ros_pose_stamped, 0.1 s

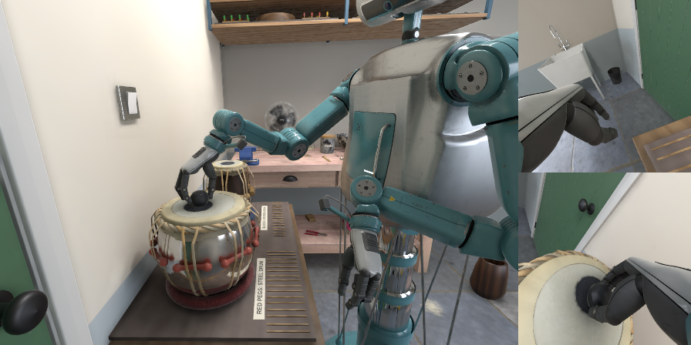R 582 -22 280, 0 1 -100, 92 38 1, 41, tips 15 17 124, 21 74 125, 4 73 125. L 269 237 140, 34 0 -94, 0 -100 0, 11, tips 15 -29 125, 15 -65 126, 6 -44 74. Base. Camera 482 638 526, -10 -96 -27, -99 11 -3
right_pose: {position: {x: 0.5821, y: -0.0221, z: 0.2798}, orientation: {x: -0.557, y: -0.831, z: -0.006, w: 0.001}}
right_gripper: {position: 0.0414}
right_thumb: {thumb_x: 0.0149, thumb_y: 0.0171, thumb_z: 0.1239}
right_index: {index_x: 0.0208, index_y: 0.0739, index_z: 0.1251}
right_middle: {middle_x: 0.0037, middle_y: 0.0731, middle_z: 0.1249}
left_pose: {position: {x: 0.2690, y: 0.2375, z: 0.1404}, orientation: {x: -0.985, y: 0.000, z: -0.175, w: 0.000}}
left_gripper: {position: 0.0107}
left_thumb: {thumb_x: 0.0147, thumb_y: -0.0286, thumb_z: 0.1248}
left_index: {index_x: 0.0154, index_y: -0.0649, index_z: 0.1256}
left_middle: {middle_x: 0.0064, middle_y: -0.0437, middle_z: 0.0744}
base: {forward: 0.0000, left: 0.0000, turn_left: 0.000}

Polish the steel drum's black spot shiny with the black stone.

right_pose: {position: {x: 0.5966, y: 0.0148, z: 0.2703}, orientation: {x: -0.558, y: -0.830, z: 0.000, w: 0.002}}
right_gripper: {position: 0.0265}
right_thumb: {thumb_x: 0.0187, thumb_y: 0.0589, thumb_z: 0.1096}
right_index: {index_x: 0.0199, index_y: 0.0478, index_z: 0.1174}
right_middle: {middle_x: 0.0044, middle_y: 0.0596, middle_z: 0.1210}
left_pose: {position: {x: 0.2708, y: 0.2382, z: 0.1395}, orientation: {x: -0.985, y: 0.000, z: -0.174, w: 0.000}}
left_gripper: {position: 0.0103}
left_thumb: {thumb_x: 0.0149, thumb_y: -0.0286, thumb_z: 0.1249}
left_index: {index_x: 0.0153, index_y: -0.0647, index_z: 0.1256}
left_middle: {middle_x: 0.0064, middle_y: -0.0438, middle_z: 0.0745}
base: {forward: 0.0003, left: 0.0001, turn_left: 0.000}
